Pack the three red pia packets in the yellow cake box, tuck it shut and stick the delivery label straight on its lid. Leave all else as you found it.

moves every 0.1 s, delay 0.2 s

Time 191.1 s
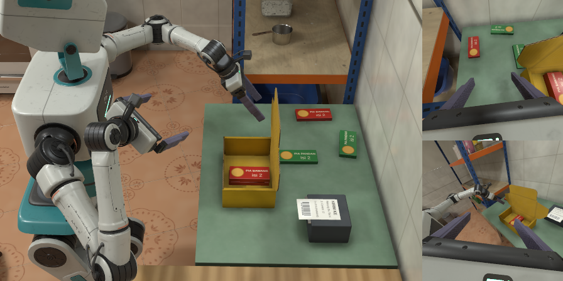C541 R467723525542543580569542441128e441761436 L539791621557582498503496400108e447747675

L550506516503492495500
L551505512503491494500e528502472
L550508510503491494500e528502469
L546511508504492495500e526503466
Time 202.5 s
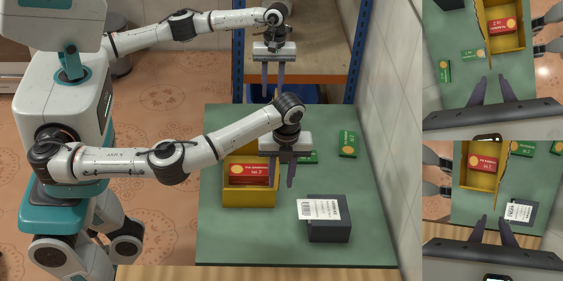C541 R541769508500600507600500498035e472719478 L543769608500599488400500503035e473721636

R500504516495500500500 L500505482505500500500
R500506533497499500500 L500506478503500500500
R500506533 L500505483502500500500
R500504521 L500503489
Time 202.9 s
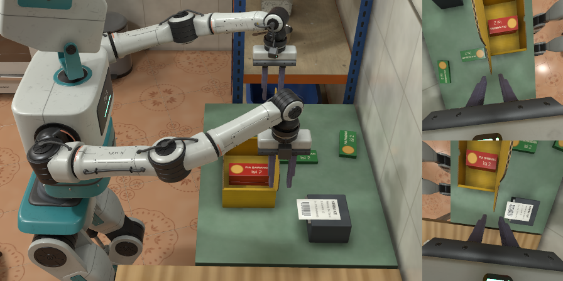C541 R541770512500600501600500497035e473719485 L542770602500600494400500503035e474722631

R500502509 L500501494
R500501503
hold
R500500501500500500465 L500500501500500500464
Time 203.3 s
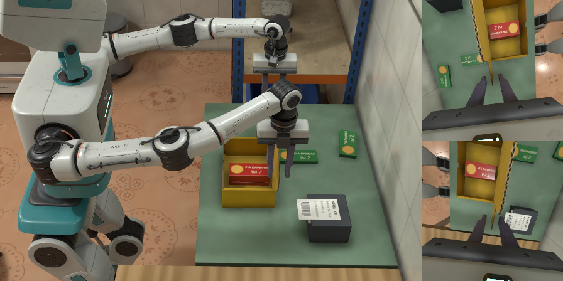C541 R541771520500600500600500498035e474719490 L542771598500600495400500503035e475722629

R500500500
L500500500
hold
hold
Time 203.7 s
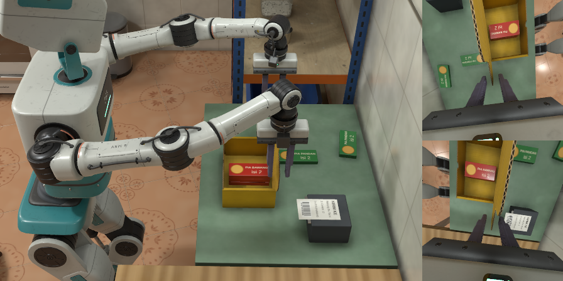C541 R541772520500600500600500498030e474719490 L542771598500600495400500503019e475722629

hold
hold
R499500500500503501500 L498500500500497500500
R497500500500507501500 L496500500500493500500
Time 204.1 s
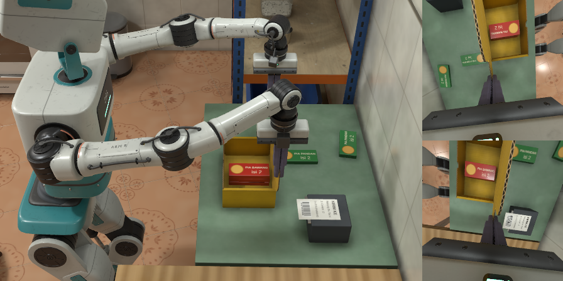C541 R541772520500600500600500498002e474719490 L543771598500600495400500502002e475722629

R495500500500512500500 L494500499500488500500
R493500500500516500500 L492500499500484500500
R493500501500518500500 L492500498499482500500
R493500502500519500500 L492500498499481501500
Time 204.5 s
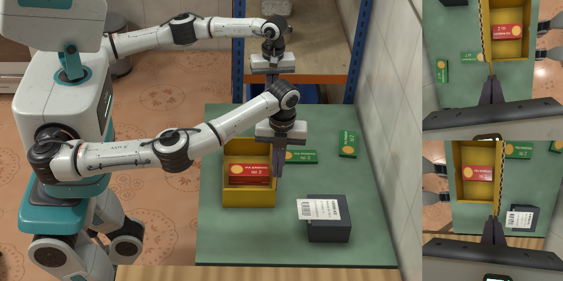C541 R539772520500600500599500484002e474719488 L541771598501600495401500489002e474722632

R493500502501519500500 L492500497500481501500
R493500503501519500500 L491500496500481500500
R493500504500519500500 L491500496500481500500
R494500504500519500500 L492500495500481501500
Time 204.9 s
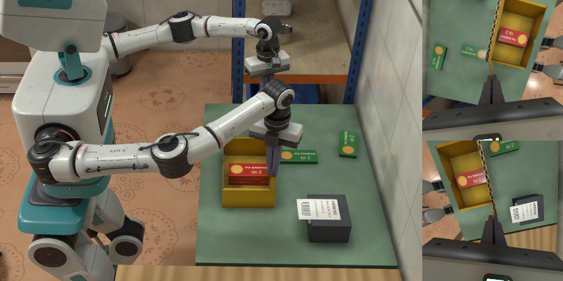C541 R536772521500600500590500457002e473720484 L537771597502600496408500462002e473723636

R494500504500519501500 L493500494500481501500
R494500505500519500500 L493500494500481500500
R494500506500519500500 L493500494500481500500
R495500506500519500500 L494500493500481500500
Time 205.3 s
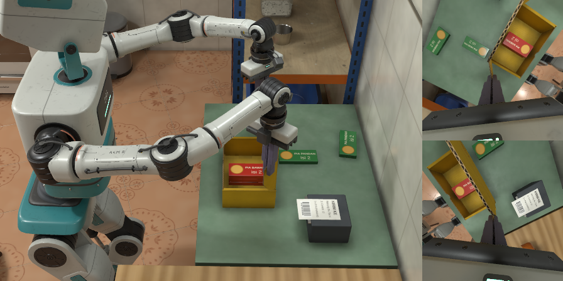C541 R534772523500600500575500433002e473720482 L534771595503600496422500437002e472724639

R495499506500519500500 L494500492500481501500
R496499506500518500500 L495500492499482501500
R497499507500518500500 L495500492500482500500
R497500507500519500500 L495500491500481500500
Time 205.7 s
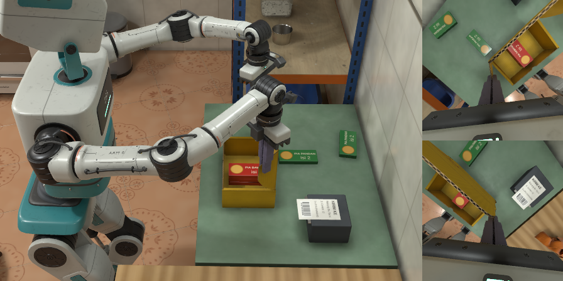C541 R532772525500600500553500415002e473720481 L531772592504600497443500417002e472724640

R496500507500519499500 L496500491500482500500
R496500507500518498500 L496501491500482499500
R495501507501517496500 L494502491499483496500
R493503507501516492500 L492504492499484493500
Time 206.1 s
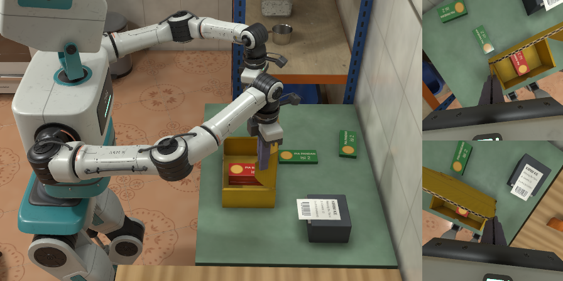C541 R530772529501600500523500403002e473720481 L529772588506600499472501404002e472724639

R491505506501514489500 L490506492498486489500
R489506505502512487500 L489508494498488487500
R488508504502509485500 L488510495498492485500
R487510502501506483500 L488512497499495483500
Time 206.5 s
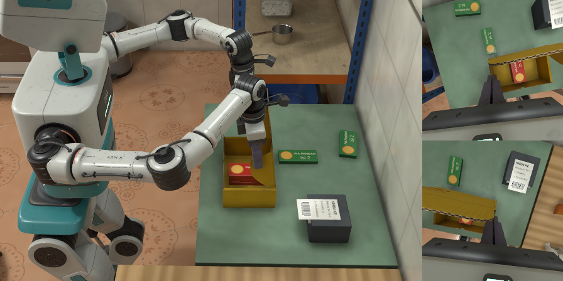C541 R526774531517599500501499400002e471721472 L525774586522598499494501400002e470727647

R487512501501502482500 L488514498499498483500
R488513501500500483500 L488515499500499483500
R489514501500500483500 L489515500500500483500
R489514500500500482500 L490516500500501483500
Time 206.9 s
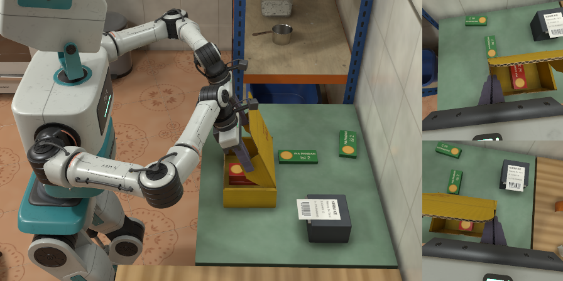C541 R522778532540592499496501400002e468723464 L520779585545589499499499400002e466730655

R490515500500500482500e498508495 L492517500501500483500
R492515500500500484500e500509499 L493516500500500484500
R495511501500500488500e501509499 L495513500500500488500
R497508501500500492518e501506500 L497509499500500492500
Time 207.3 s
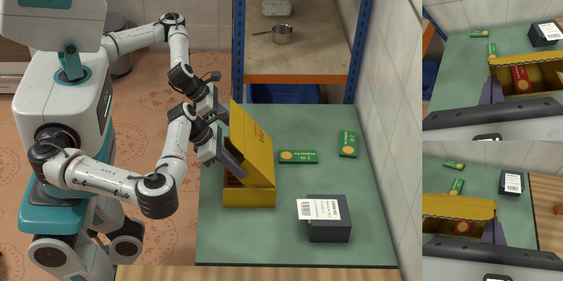C541 R517785532566575498496501400002e466727459 L516786585570571498499499400002e462738661

R498504501500500496500 L499505499500500496500
hold
L500500500501501500500
L500500500e501494499
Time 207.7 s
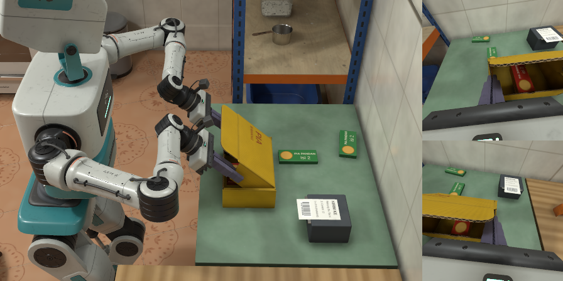C541 R516787532572569498496502400007e467729459 L515789585576565498499498400002e461742661

Le500496501
hold
hold
hold
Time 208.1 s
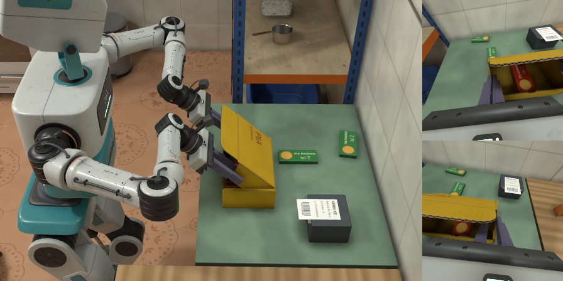C541 R516787532572570498496501400020e467729459 L515789585575566498498499400002e461741661

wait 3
L501500500
hold
hold
R490497500500500504500
R479494500500499508500
R469486503502499511500
R464478507504498512480
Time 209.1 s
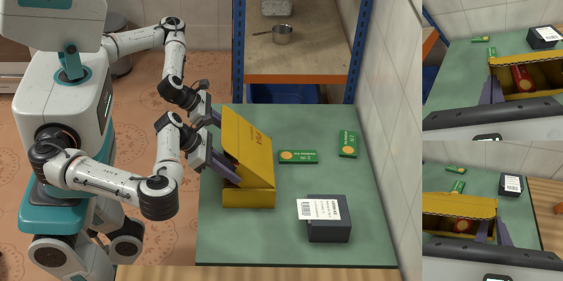C541 R511785532567574499497501400020e466727459 L515789585575566498498499400002e461741661

R468467512508497512500
R474459517511495512500
R479456522511494513500
R484456525511493513500
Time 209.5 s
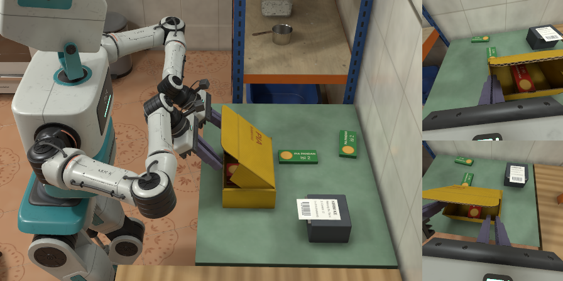C541 R498772538554584511501513401000e464722455 L515789585575566498498499400002e461741661

R497461533511492511500
R510469539512492508500e506495514
R518482538511493505500
R521493532509495502500
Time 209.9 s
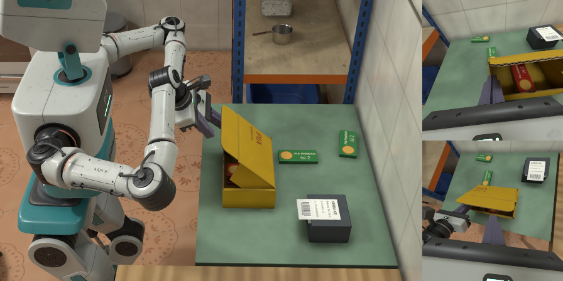C541 R496755552537587531508530405000e465717459 L515789585575566498498499400002e461741661

R516503520506497501500
R509510509503499500500
R502512502
R496512500
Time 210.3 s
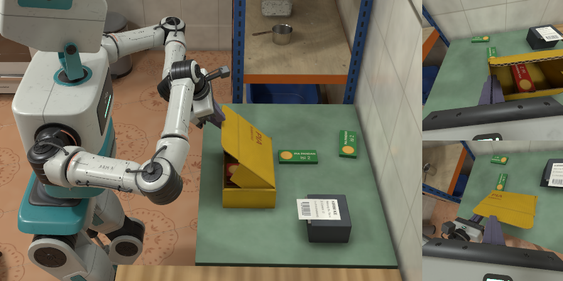C541 R503754561533585540512539409000e467720463 L515789585575566498498499400002e461741661

R493515499
R492519499500500500500
R493521499
R495522499
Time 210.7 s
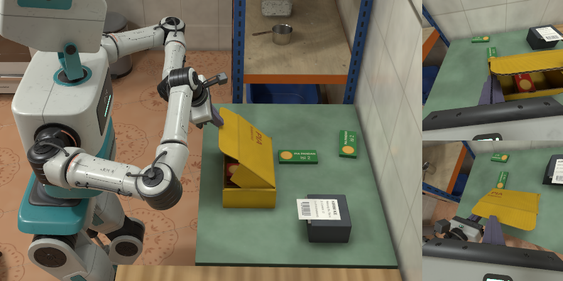C541 R501760561534585541512540409000e467723462 L515789585576565498498499400002e461741661

R497521499
R499517499
R501504499
R503491499
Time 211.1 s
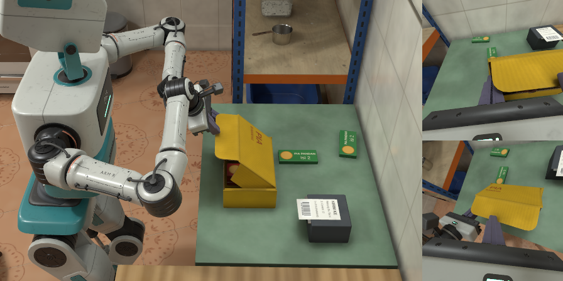C541 R498768561534584541513540409000e467727460 L515789585576565498499499400002e461741661

R504484500
R505484500 L500500500499500500516
R504490500
hold
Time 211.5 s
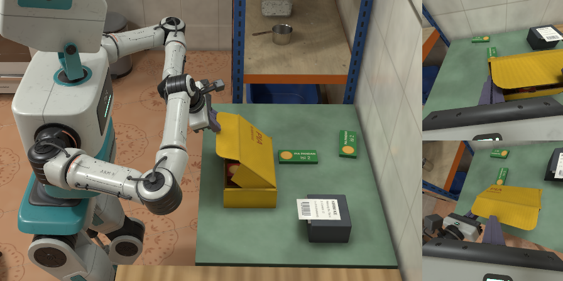C541 R500762561533585541512539409000e467725461 L515789585576566499499499400002e461741661

hold
hold
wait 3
R501501500
R502501500
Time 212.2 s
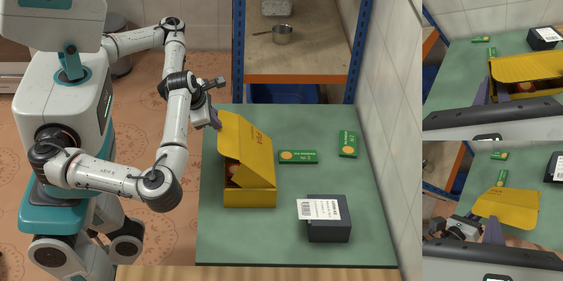C541 R500761561534585541512539409000e467724462 L515789585576565498499498400018e461741661

hold
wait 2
L488498500500501504500
L477495502500501507500
L479489515500501508500
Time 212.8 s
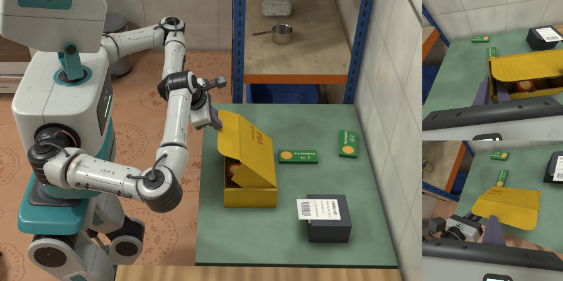C541 R500761561534585541512539409000e467724462 L515789585575566498499499400018e461740662

L487482528500501508482
L498471530498501509500
R500500500 L511465523496503510500
L530475509494504508500e490486508
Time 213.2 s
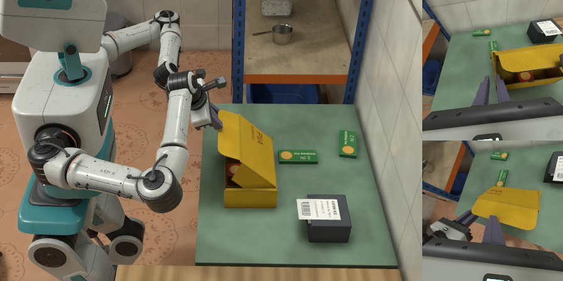C541 R500762561534585541512539409000e467724462 L507782593567575497497498400018e453734671

L546491495492505505500e503496498
L552504487491506503500
L551510482491505503500
R500501500500500498500 L549514477492505503500
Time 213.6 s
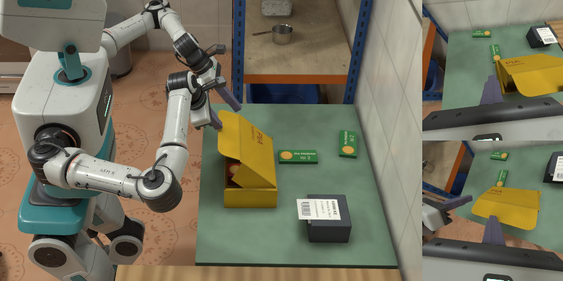C541 R500761561534585541512539409000e467724462 L519774596558580487492489401000e451731673

R500501500500500495500 L546516470491505504500
R500501500500500491500 L538517463491505506500
R499501500500500488500 L529518456491505509500
R499502500500500486500 L519521450492505511500
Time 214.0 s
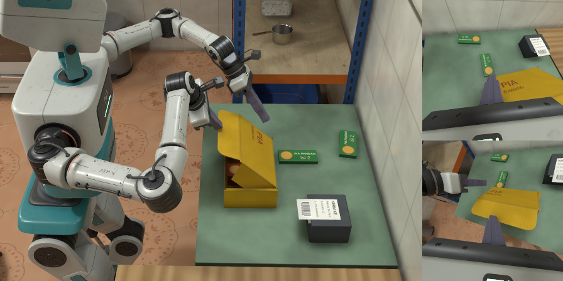C541 R500762561537583541514539409000e467724461 L540779586551581472486476404000e460735663

R499502500500500486500 L510523449492505512500
R499501500500500487500 L501528459494504510500
R498501500500500488500 L496529471496502507500
R498500500500500490500e500500499 L494524484498501504500
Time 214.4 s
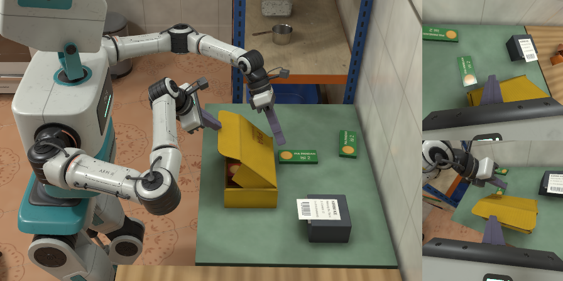C541 R500762561555573540522534409000e467725460 L549788563532584457484460410000e472741640

R498502500500499493500 L495516493
R497513500500498496500 L497509499
R495526499500498498500
R499532499e500519497
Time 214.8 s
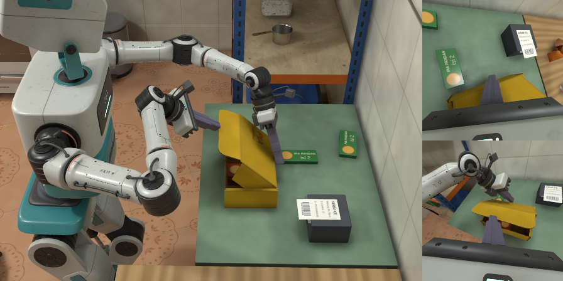C541 R499763561564565541527530409000e466726459 L547797557527585454485457411000e472745638

R505533499e500517498
R512531499499500504500
R517528499499501509500
R519522499499501513500
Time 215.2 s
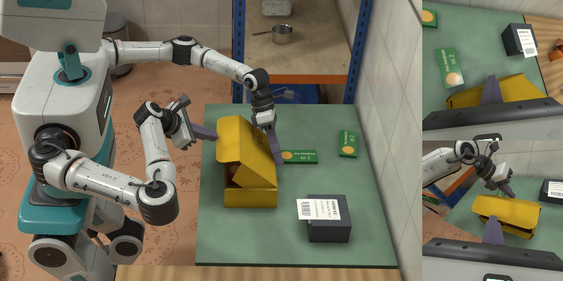C541 R499776561564564542529530409000e466734458 L547797557527585454485457411000e472745638

R519515499499501515500
R516509499500500514500
R511505499500500512500
R498498499500501508500
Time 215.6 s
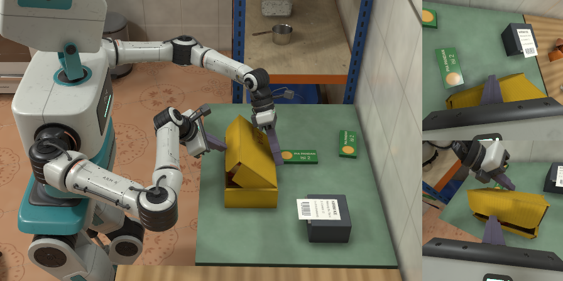C541 R505783561553574542524534409000e466735458 L547797557527585454485457411000e472745638

R486492499499501504500e500490500 L499499500e500500500
R486491499500501502500 L499487500e501491501
R492495500500500502500 L497473499
R497498500500500503500 L484472498
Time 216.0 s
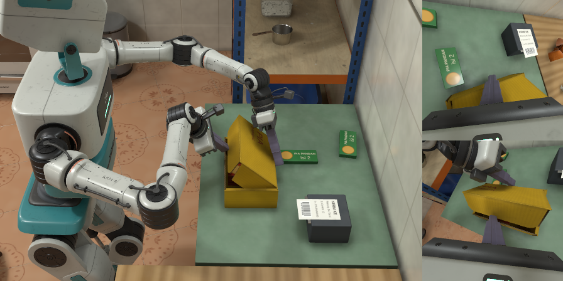C541 R503782561543580542519537409000e466732458 L546797557527585454485457411000e473744638

L469479497
R501500500500500502500 L463481498
R503501500500500502500 L466481498
R507505500 L477489499
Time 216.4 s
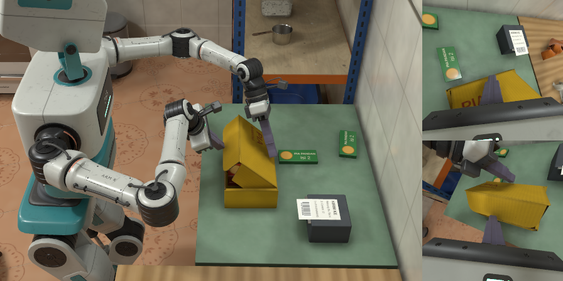C541 R502781561540581542517538409000e466732458 L537786557527585455485457411000e470739645

R511509500 L488498499
R513510500500500500500 L495502499
R511510500 L497504499
R505513500 L495507499
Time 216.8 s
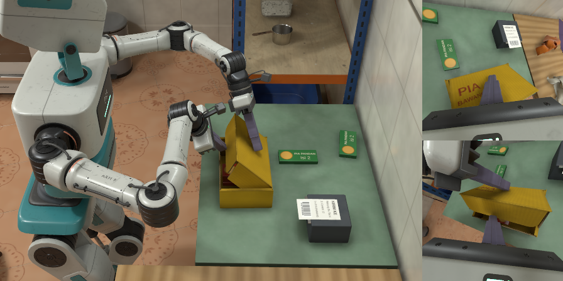C541 R505783561539582542517538409000e466733458 L529782557528585455485457411000e469738649

R499517500 L494510499
R496517500 L493513499
R494513500 L494515500
R488505500 L495514501
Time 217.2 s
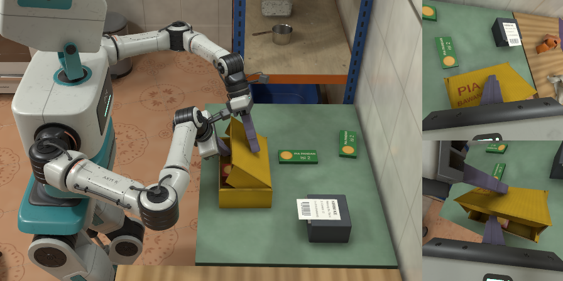C541 R506789561538582542517538409000e466736458 L528783556528584454484457411000e469739649

R482498500 L496513500
R479494500e499494497 L496515500
R479492500 L497518500
R488488498498499500500 L498522501
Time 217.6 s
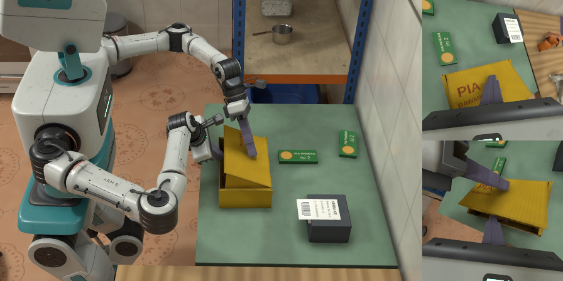C541 R499791561539582542517538409000e466737457 L526788556528584454484457411000e468741651

R499485495496497499500 L500521501
R510485490493494496500 L502514501
R517488485490491494540
R520493482488490493540 L502501501
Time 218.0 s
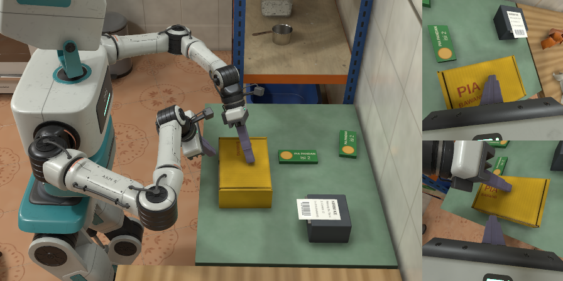C541 R496786559539583540520534408000e466732457 L525794556527584454484456411000e467743651

R521498482487489493540 L502493503500500500500
R520501482487489493540 L505481510498501499500
R520501482487490493540 L507471518495502499500
R520501482487490493540 L509471525493502498500
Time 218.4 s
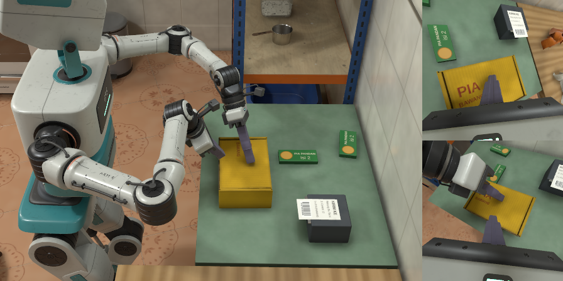C541 R504783551542586531537514408005e465727456 L525792557527584454484456411000e466742653

R520501482487489492524 L511477529493502498500
R521502482487489492500 L509484524494502499500
R520502482487490493500 L506490515496502499500
R520501481487490493500 L503496507
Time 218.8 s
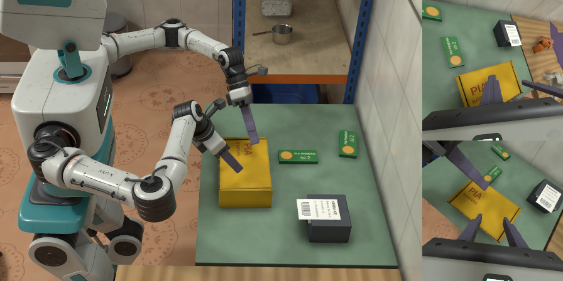C541 R513784543547586521552492415062e465725456 L529781568527579445481448417000e461741661

R521501482487490492500
R521501482487490492500 L500500500
R520501483487489492500
R520501483487489493500e497494498
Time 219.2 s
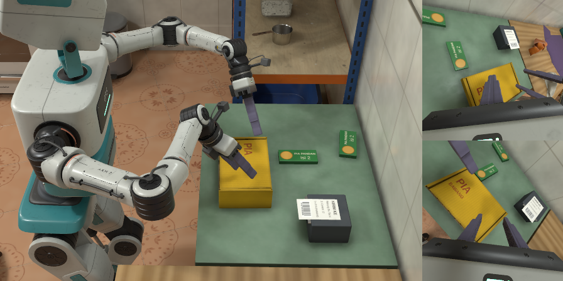C541 R522784535554584511563470428062e464723455 L530779571527577443479446418000e460741662

R520501483488490493500e497494498
R520501483488490493500
R519501483488490493500
R515502486490491494500
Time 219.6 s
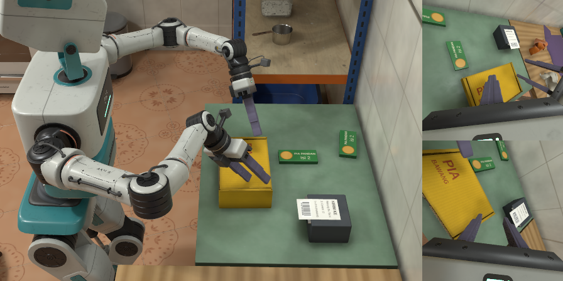C541 R529785528560580505568453444062e463722454 L530779571527577443479447418000e460742662

R511502490492494496500
R506501496496497498500
hold
R500500500
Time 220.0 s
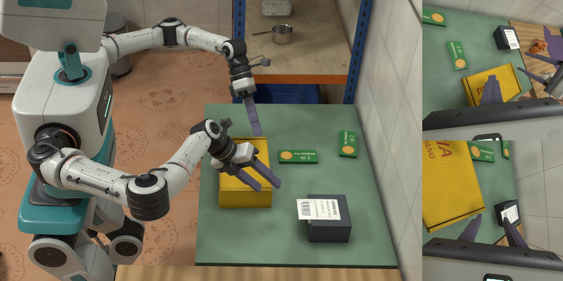C541 R536785522566575501570440462062e462721453 L530779571527577443479447418000e460742662

hold
R501500499499500500500
R506501496497497498500
R512503491493494496500
R518505486490491494500
R523506484488490493500
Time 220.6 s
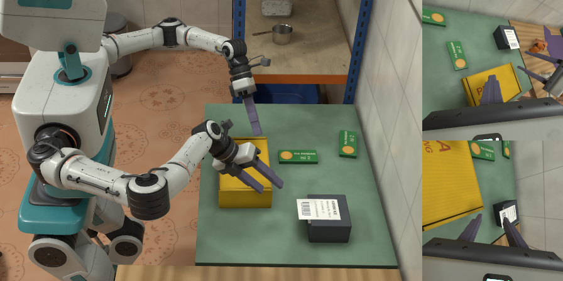C541 R538786521567574501570437466062e462721453 L530779571527577443479447418000e460742662

R527507484487489493500
R530508485488490494500
R532510490492494496500e505505507
R531510496496497497500e508503513
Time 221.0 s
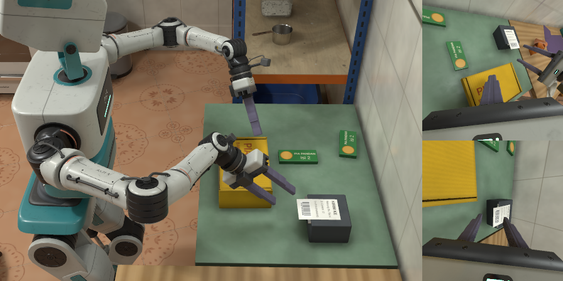C541 R549789513574567498567426491062e462724452 L530779571527577443479447418000e460742662

R523508499e507505511
R514504500
R507502500
hold
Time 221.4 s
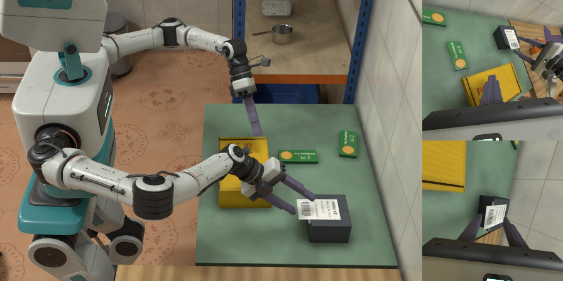C541 R560792511576564498564423499062e464725456 L531779571527577443479447418000e460742662

hold
R499500500500500500460
R499500500500500500460
R500500500500500500460
